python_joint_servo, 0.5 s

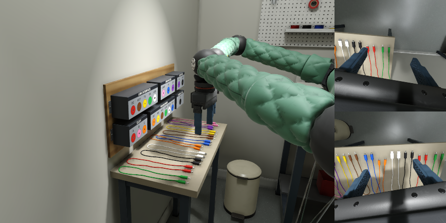R joints 105 22 -95 114 -75 86 -101, 606 84 1016, -4 -1 -100, -18 98 0, 96. L joints 106 70 -95 127 -78 96 -131, 585 347 1025, -3 0 -100, 14 99 0, 96. Torso joints 584. Base. Camera 424 1116 1321, 34 -89 -30, -93 -36 1
right.servo_j([1.834, 0.392, -1.662, 1.981, -1.310, 1.494, -1.758])
right.gripper.move(0.096)
left.servo_j([1.846, 1.226, -1.652, 2.215, -1.370, 1.675, -2.290])
left.gripper.move(0.096)
torso.move(0.584)
base.move(0.000, 0.000, 0.000)

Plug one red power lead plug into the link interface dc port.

right.servo_j([1.697, 0.170, -1.714, 1.705, -1.268, 1.471, -1.793])
right.gripper.move(0.063)
left.servo_j([1.748, 1.244, -1.718, 2.090, -1.382, 1.693, -2.368])
left.gripper.move(0.063)
